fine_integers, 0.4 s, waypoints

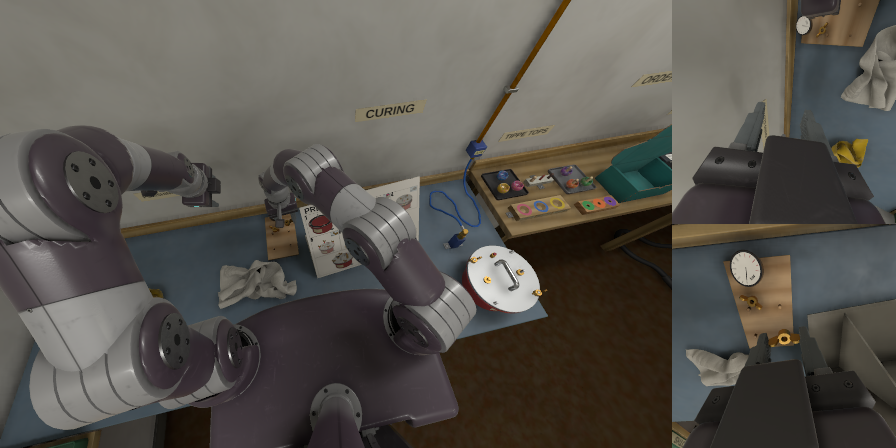R 490 71 119, 1 0 -100, 11 -99 0, 43. L 477 235 341, 47 5 -88, -88 15 -46, 53. Base. Camera 8 -11 886, 49 -10 -87, -20 -98 0
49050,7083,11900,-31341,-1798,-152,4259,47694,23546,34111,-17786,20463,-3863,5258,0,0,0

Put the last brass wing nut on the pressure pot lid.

50971,2614,19483,-30921,-2081,-1548,3259,49202,20249,28444,-21513,18658,-4225,5558,-3,5,1
